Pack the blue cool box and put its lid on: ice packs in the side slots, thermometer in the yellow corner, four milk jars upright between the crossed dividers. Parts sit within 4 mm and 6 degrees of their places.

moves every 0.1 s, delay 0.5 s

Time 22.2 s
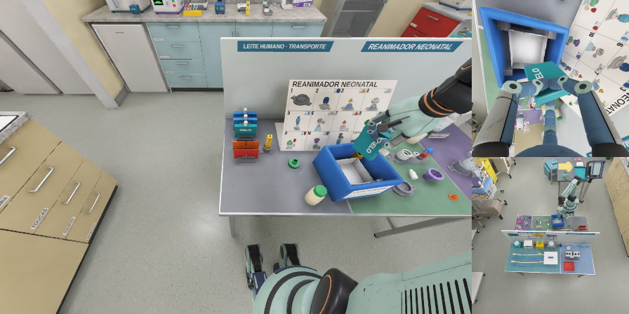C555 R602588338513594531508468594012t500490643i508499641m481514647e551506245 E497555

R435509495489483474500i482499490m524477482
R437510485488484474500
R439511475486486474500
R444513469485488475500i482500490m524477482
R450519465484489477500
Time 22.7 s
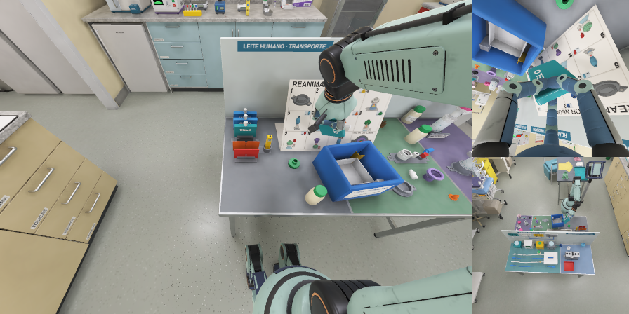C555 R570590349546584530464487592012t500489643i508498641m482514647e553507251 E497555

R457526464484491479500m523476482
R467540469485493481500
R476554475487495483500
R483558479488497485500
R486555482489497487500
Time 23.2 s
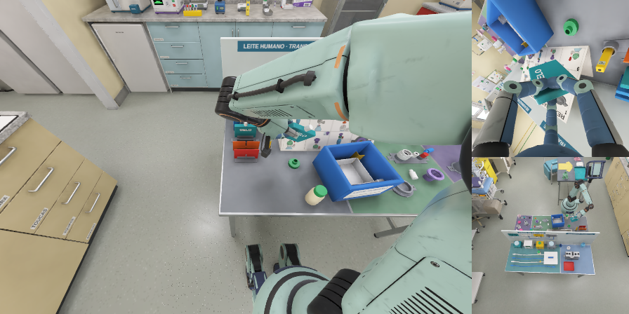C555 R538595338574561529444530577012t500489643i508498641m482514647e540512265 E497555

R490546486491498490500
R494531492494499494500t501515491i482501490m523476482
R498516496
R500505499
hold
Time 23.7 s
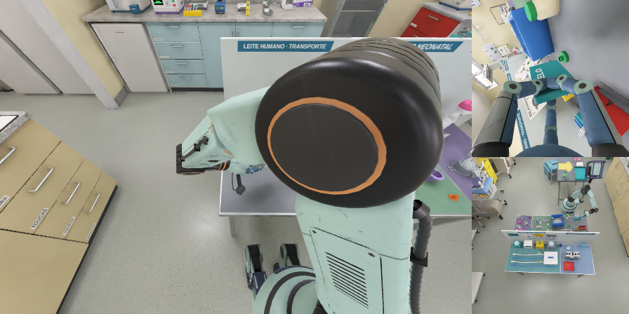C555 R523619323588540527452564560012t500489643i508498641m481513647e514529279 E497555

hold
R498506501498500497500
R497512502496500493500t501515491i483501491m526477481
R497514502496500493500
R498512502497500495500t500514492i485496490m531484481
